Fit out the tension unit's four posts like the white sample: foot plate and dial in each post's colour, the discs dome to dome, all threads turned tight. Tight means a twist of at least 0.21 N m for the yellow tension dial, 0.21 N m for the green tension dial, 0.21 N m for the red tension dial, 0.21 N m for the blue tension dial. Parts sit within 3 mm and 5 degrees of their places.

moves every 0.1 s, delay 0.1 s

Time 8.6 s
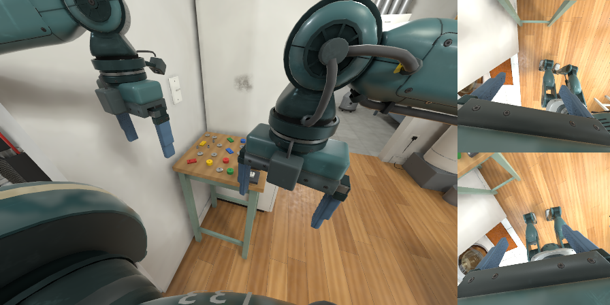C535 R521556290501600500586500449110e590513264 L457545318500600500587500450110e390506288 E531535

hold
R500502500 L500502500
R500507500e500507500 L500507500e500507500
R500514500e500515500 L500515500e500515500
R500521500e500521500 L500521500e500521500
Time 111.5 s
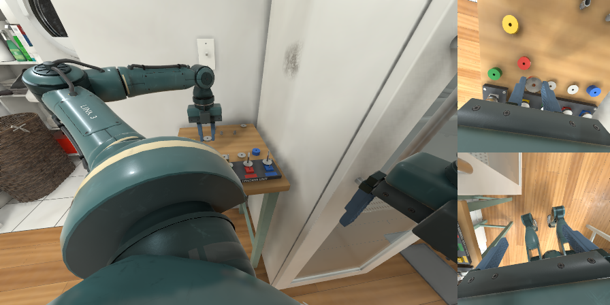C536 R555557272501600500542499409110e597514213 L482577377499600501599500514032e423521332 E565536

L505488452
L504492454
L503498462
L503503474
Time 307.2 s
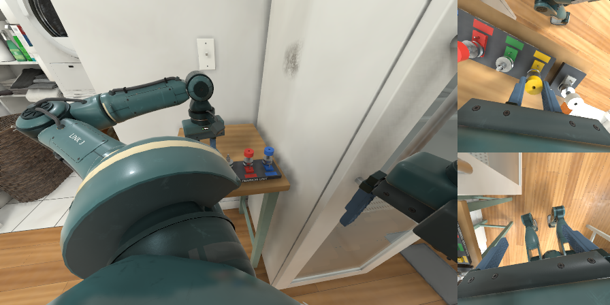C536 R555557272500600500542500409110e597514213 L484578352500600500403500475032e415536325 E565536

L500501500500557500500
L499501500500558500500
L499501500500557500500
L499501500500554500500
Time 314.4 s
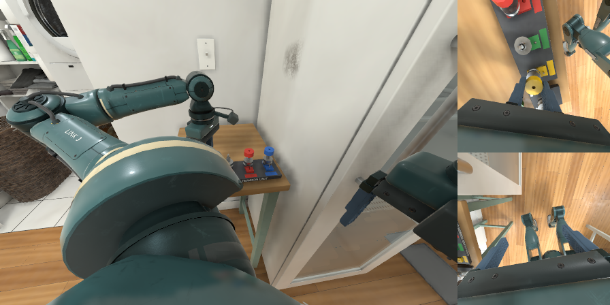C536 R555557272500600500542500409110e597514213 L484579352500600500453500412032e415533324 E565536

L499501500500557500500
L499501500500557500500e501509502
L500501500500557500500e500501500
L500501500500557500500
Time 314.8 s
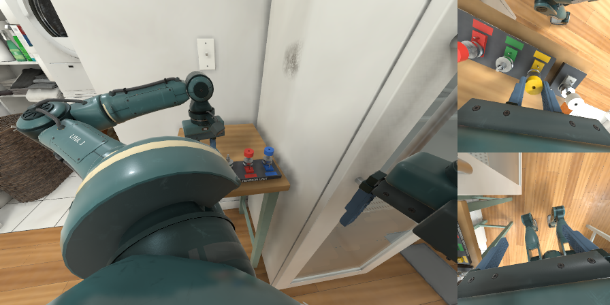C536 R554557272500600500542500409110e597514213 L484579352500600500403500475032e415537325 E565536

L499501500500558500500
L499501500500558500500
L499501500500557500500
L499501500500553500500
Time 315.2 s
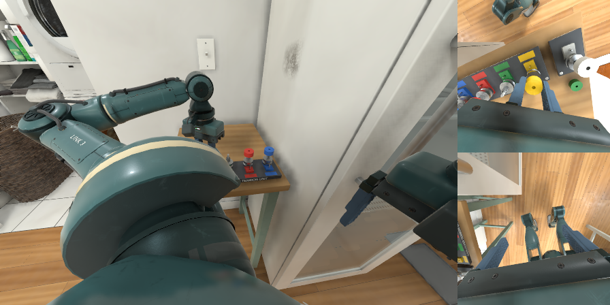C536 R555557272500600500542500409110e597514213 L484579352500600500416500554032e415537325 E565536

L499501500500535500500
hold
hold
L499501500500500500500
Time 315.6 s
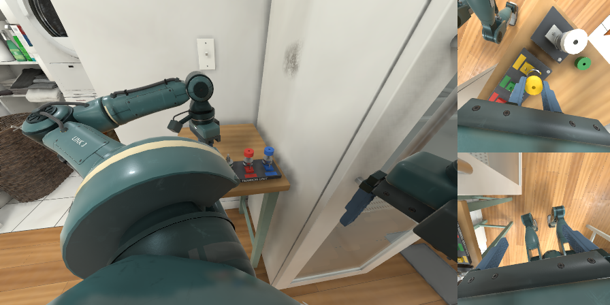C536 R555557272500600500542500409110e597514213 L484579352500600500445500583032e415539326 E565536

hold
hold
L499501500500499500511
hold
hold
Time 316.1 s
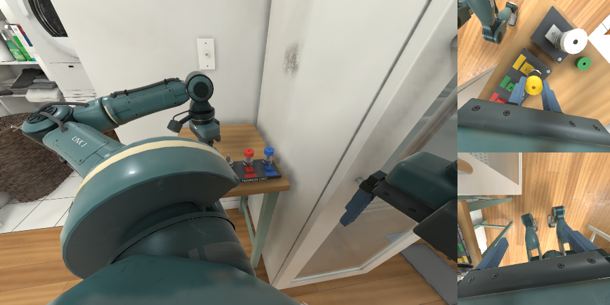C536 R555557272501600500542500409110e597514213 L484579352500600500445500584032e415539326 E565536

hold
L500500500500496500500e501502501
L500500500500477500500e500500500
L501500500500456500500
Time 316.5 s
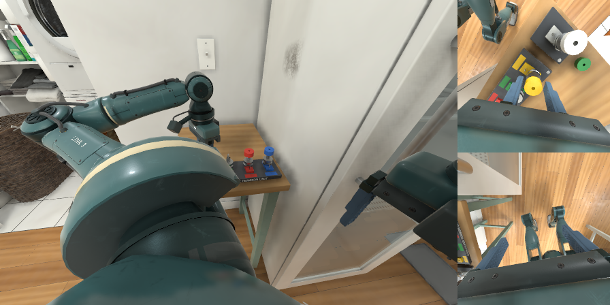C536 R555557272501600500542500409110e597514213 L484579352500600500443500582043e415539325 E565536

L500500500500445500500
L500500500500443500500e500492498
L500500500500442500500
L500500500500443500500
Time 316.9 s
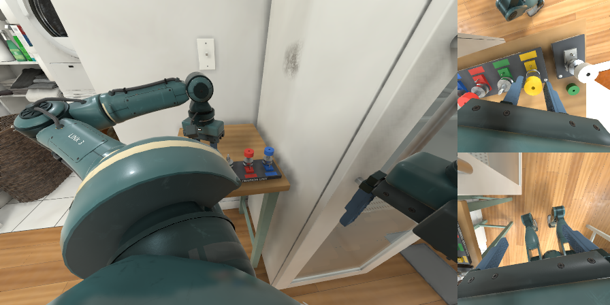C536 R555557272501600500542500409110e597514213 L484579352500600500403500525043e415536325 E565536

L500500500500443500500e500493498
L500500500500443500500
L500500500499442500500
L500500500500442500500e500489497
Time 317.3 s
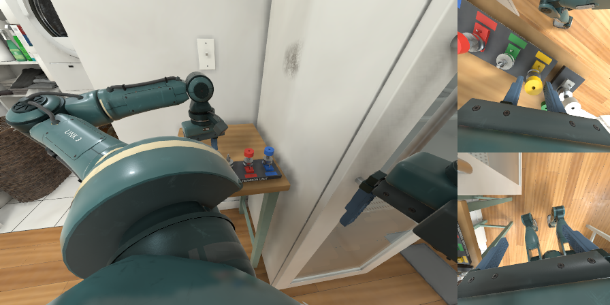C536 R555557272501600500542499409110e597514213 L484579352500600500416500446043e415533324 E565536

L500500500500443500500
L500500500500443500500
L500500500500443500500e501489497
L501500500500442500500
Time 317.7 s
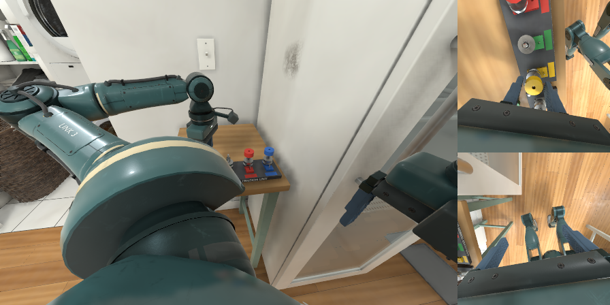C536 R555557272501600500542499409110e597514213 L484579352500600500483500402043e415528322 E565536

L500500500500442500500
L500500500500443500500e502489497
L500499500500443500500
L500500500500442500500
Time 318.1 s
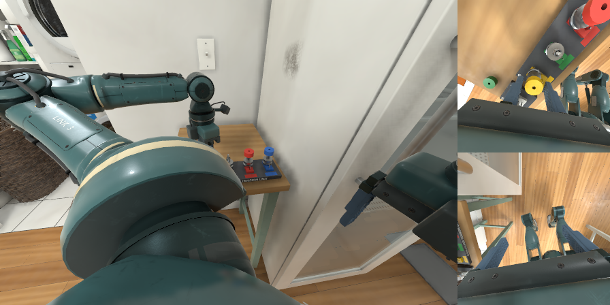C536 R555557272501600500542500409110e597514213 L484579352499600500561500420043e416523321 E565536

L500500500500443500500
L500500500500443499500e504488496
L500500500500443499500
L500500500500443500500
